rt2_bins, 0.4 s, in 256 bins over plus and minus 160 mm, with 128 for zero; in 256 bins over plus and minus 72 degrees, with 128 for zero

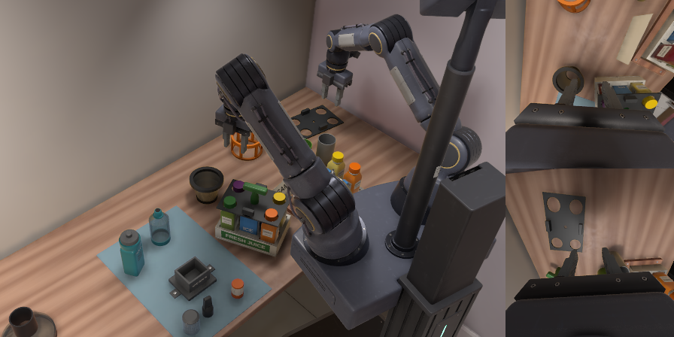R 601 -226 925, 0 0 -100, -97 -26 0, 46. L 500 196 961, 0 0 -100, -84 -54 0, 46. Base. Camera -639 826 2092, 62 -38 -68, -49 -87 4

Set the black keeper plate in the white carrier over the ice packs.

0 152 118 69 128 128 112 148 128 128 128 128 128 128 148 128 128 128
